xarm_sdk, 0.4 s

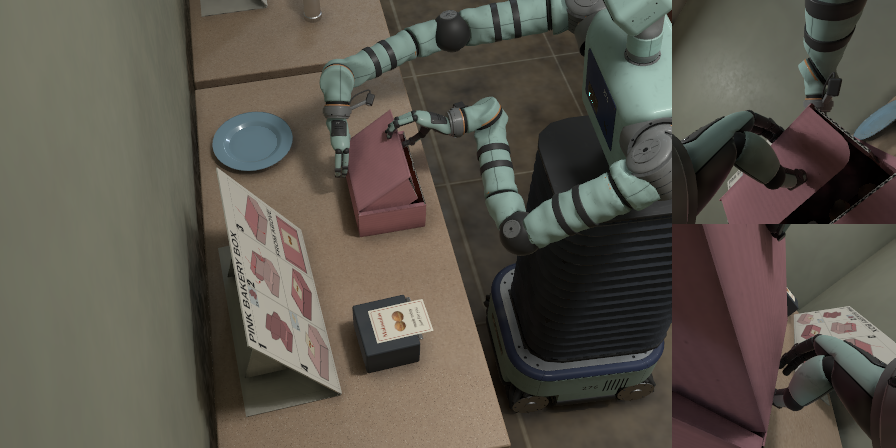R 653 -57 70, 9 19 -98, 10 98 20, 29, tips 12 19 104, 18 61 105, 4 60 105. L 522 -60 145, 79 6 -61, -61 -4 -79, 44, tips 13 -11 104, 18 -68 105, 3 -67 106. Base. Camera 715 1206 1496, -2 -61 -79, -99 10 -6
right.set_servo_cartesian([653.4, -56.9, 69.9, 168.6, 3.9, 173.6])
right.set_gripper_position(310)
right.move_thumb(12.3, 18.6, 103.7)
right.move_index(18.0, 60.7, 105.0)
right.move_middle(3.9, 60.5, 105.3)
left.set_servo_cartesian([521.9, -60.1, 145.3, -127.6, 0.3, -85.8])
left.set_gripper_position(459)
left.move_thumb(12.8, -11.3, 104.1)
left.move_index(18.0, -67.5, 105.2)
left.move_middle(3.1, -67.5, 105.7)
base.move(0.0, 0.0, 0.0)

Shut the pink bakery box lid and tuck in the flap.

right.set_servo_cartesian([653.6, -57.1, 69.5, 168.6, 3.9, 173.5])
right.set_gripper_position(322)
right.move_thumb(14.5, 17.6, 104.6)
right.move_index(18.1, 60.9, 104.8)
left.set_servo_cartesian([513.8, -60.5, 124.1, -124.1, 0.9, -86.3])
left.set_gripper_position(466)
left.move_thumb(12.7, -10.8, 104.0)
left.move_index(18.0, -67.4, 105.3)
left.move_middle(3.1, -67.5, 104.7)
base.move(-0.1, 0.1, 0.0)
